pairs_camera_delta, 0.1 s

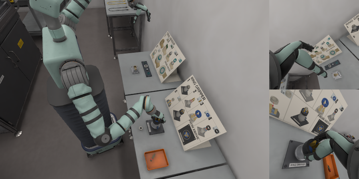R 149 199 935, -3 60 80, 94 29 -18, 51, tips 14 8 105, 18 71 105, 4 72 105. L 44 -425 874, -2 62 78, -92 29 -26, 81, tips 13 10 103, 18 -89 104, 3 -90 105. Base. Camera 960, 2 -63 -78

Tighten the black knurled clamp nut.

R: position x=+1 y=+1 z=-1 rotation rx=-1.1 ry=+16.8 rz=+21.8 grip=-15 thumb thumb_x=-1 thumb_y=+13 thumb_z=-1 index index_x=+0 index_y=-11 index_z=-1 middle middle_x=+0 middle_y=-8 middle_z=-1 | L: position x=+0 y=+1 z=-1 | base forward=+0 left=+0 turn_left=+0.0
